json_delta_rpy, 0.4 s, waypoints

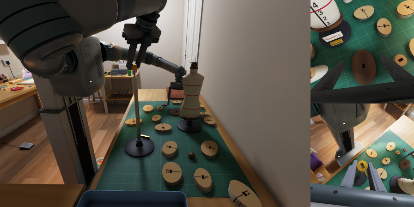R 386 -148 423, -40 39 -83, 70 71 0, 31. L 578 274 69, -9 -55 -83, -99 17 0, 112. Base. Camera 563 -780 528, -13 91 -40, 99 13 -2

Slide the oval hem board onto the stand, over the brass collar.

{"right": {"position": {"x": 4.2, "y": -2.9, "z": -8.5}, "rotation": {"roll": 0.4, "pitch": 0.2, "yaw": 0.4}, "grip": 0.17}, "left": {"position": {"x": -0.2, "y": -0.4, "z": -44.8}, "rotation": {"roll": 0.0, "pitch": 0.1, "yaw": 0.0}}, "base": {"forward": -0.1, "left": 0.2, "turn_left": 0.0}}
